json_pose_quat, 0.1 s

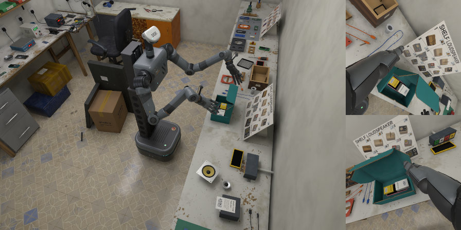R 557 -47 1005, 5 79 -61, 87 -33 -36, 28, tips 58 103 74, 33 143 97, 6 153 101, -22 144 97. L 683 229 1046, 24 -94 -26, -52 -35 78, 27, tips 59 -103 74, 33 -141 99, 6 -153 102, -22 -144 97. Base. Camera 810 -1252 2260, -28 59 -76, 92 38 -5
{"right": {"position": [0.557, -0.047, 1.005], "rotation": [0.370, -0.778, -0.444, -0.245], "gripper": 0.028, "thumb": [0.058, 0.103, 0.074], "index": [0.033, 0.143, 0.097], "middle": [0.006, 0.153, 0.101], "ring": [-0.022, 0.144, 0.097]}, "left": {"position": [0.683, 0.229, 1.046], "rotation": [0.550, 0.778, -0.151, 0.264], "gripper": 0.027, "thumb": [0.059, -0.103, 0.074], "index": [0.033, -0.141, 0.099], "middle": [0.006, -0.153, 0.102], "ring": [-0.022, -0.144, 0.097]}, "base": [0.000, 0.000, 0.000]}

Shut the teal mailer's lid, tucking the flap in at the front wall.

{"right": {"position": [0.580, -0.076, 1.021], "rotation": [0.451, -0.781, -0.357, -0.242], "index": [0.034, 0.143, 0.097]}, "left": {"position": [0.688, 0.225, 1.046], "rotation": [0.550, 0.778, -0.150, 0.264], "thumb": [0.058, -0.103, 0.074], "index": [0.033, -0.143, 0.096]}}
